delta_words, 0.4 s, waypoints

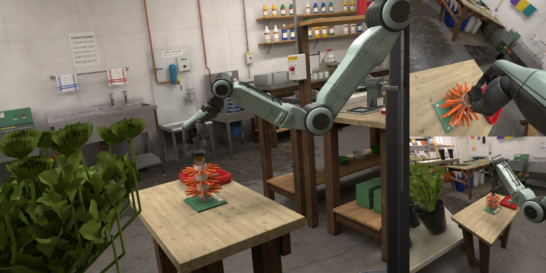R -62 308 1190, -1 100 0, -81 0 59, 23, tips 12 27 148, 21 84 150, 8 54 76, -13 52 68. Camera 508, -3 21 98, 99 12 0

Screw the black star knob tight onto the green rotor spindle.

R right 1 away 1 cw 7 close 15t519534490i503470490m500500500r500500500
